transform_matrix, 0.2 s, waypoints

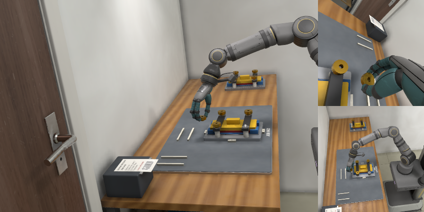R 548 9 851, 0 -1 -100, 63 77 -1, 23, tips 13 31 103, 20 67 105, 6 66 105. Base. Camera 285 1287 1338, 30 -90 -31, -95 -27 -14
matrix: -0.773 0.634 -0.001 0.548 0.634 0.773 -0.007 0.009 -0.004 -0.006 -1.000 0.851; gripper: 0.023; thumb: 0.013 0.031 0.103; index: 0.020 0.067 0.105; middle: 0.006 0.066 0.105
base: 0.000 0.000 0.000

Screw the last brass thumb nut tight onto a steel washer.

matrix: -0.977 0.214 -0.006 0.512 0.214 0.977 0.001 0.017 0.006 -0.001 -1.000 0.862; gripper: 0.009; thumb: 0.014 0.041 0.100; index: 0.019 0.060 0.104; middle: 0.006 0.061 0.104
